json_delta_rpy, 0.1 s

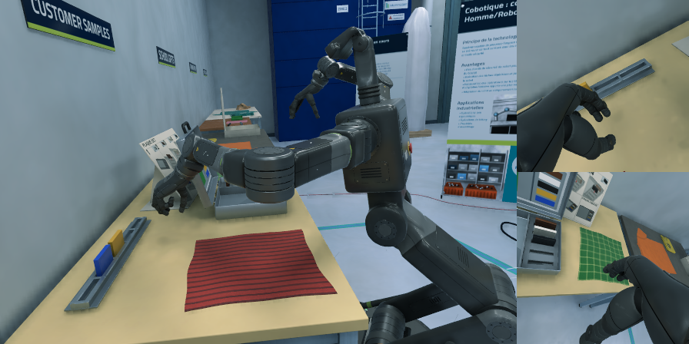R 360 -271 1094, 0 0 -100, 100 0 0, 96, tips 15 -12 123, 21 106 124, 4 106 125, -13 107 122, -28 104 102. L 526 409 903, 13 -21 -97, -86 -52 0, 28, tips 15 -25 124, 24 -68 125, 6 -68 125, -10 -40 66, -21 -39 60. Base. Camera -142 1075 1245, 47 -84 -26, -88 -47 -7

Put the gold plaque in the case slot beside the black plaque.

{"left": {"position": {"x": 14.0, "y": 19.3, "z": -1.1}}}
